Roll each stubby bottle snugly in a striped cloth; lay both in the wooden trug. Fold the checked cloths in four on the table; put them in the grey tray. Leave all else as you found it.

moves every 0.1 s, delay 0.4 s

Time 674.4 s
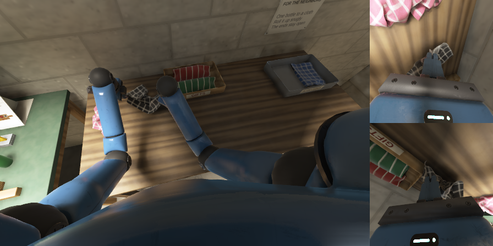C562 R486654362490590543454535418003e532647285 L425654368491591540499460592003e443644278

R522489503508488493500 L507488485507497500500
R521489502508488493500 L507488486508497499500
R521488503508488493500 L507489486508497499500
R521488503508488493500 L506490486507497500500
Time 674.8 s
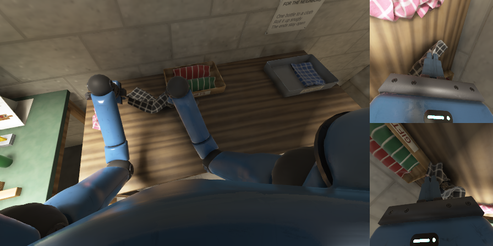C562 R495649363489585551474547416003e537649282 L428649362488586549493450586003e445648271

R518490503507489493500 L506490487506498500500
R515492502506491494500 L505491489506498500500
R511494501505494496500 L503494492504498500500
R507496501503496498500 L502496495502499500500
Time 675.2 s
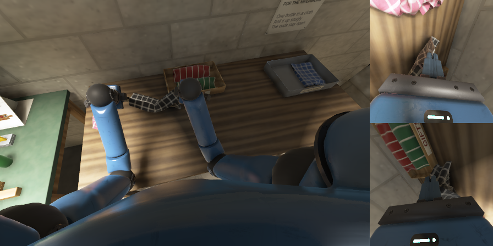C562 R504644365487580559496559420003e542651280 L431644356487580558489440579003e447651263

R503498501
hold
hold
hold
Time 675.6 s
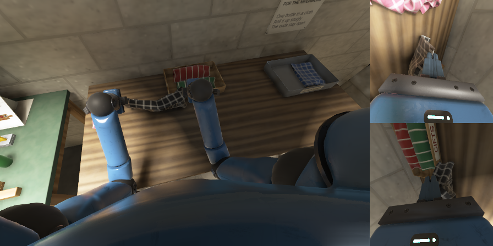C562 R511640366485575565512566426003e545653277 L433640351484575564486434574003e448653257

hold
hold
R501500499 L501500500
hold
